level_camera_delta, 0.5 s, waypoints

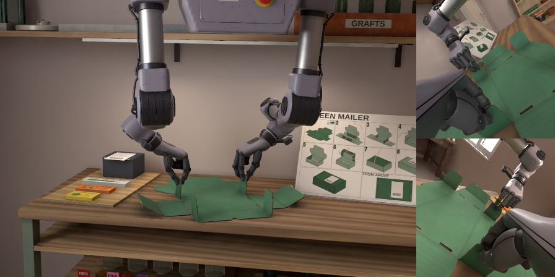R 128 434 1724, -17 98 -4, -94 -17 -28, 0, tips 15 41 124, 21 53 125, 5 53 124, -11 40 59, -27 38 54. L -83 434 1663, 16 98 6, -95 17 -28, 0, tips 14 -40 124, 21 -52 125, 5 -52 125, -11 -40 59, -27 -38 54. Base. Camera 495, 0 18 98, 100 -2 0

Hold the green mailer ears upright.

R511500492505518501500t505530485i499483492m500487492r500501498l500502497 L504500522505515501500t505470486i499514494m500517490r500498496l500498497 B500500500
